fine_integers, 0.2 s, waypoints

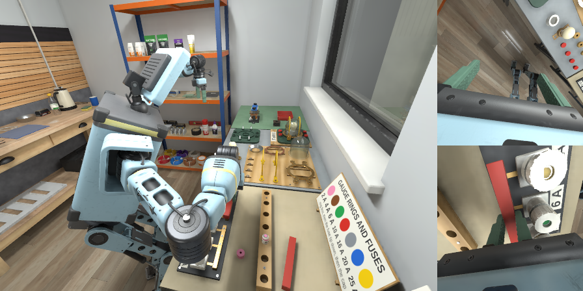R 384 -323 898, 3 5 -100, -82 58 0, 20. L 479 282 1157, 0 0 -100, 0 -100 0, 110. Base. Camera 147 -876 1461, 30 83 -47, 93 -37 -6
38410,-32316,89830,-14229,27417,397,2048,47858,28205,115687,31408,27,0,11000,0,0,0

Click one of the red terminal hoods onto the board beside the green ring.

38451,-32406,89530,-14234,27410,393,0,47857,28201,115685,31410,26,-1,11000,4,-2,0
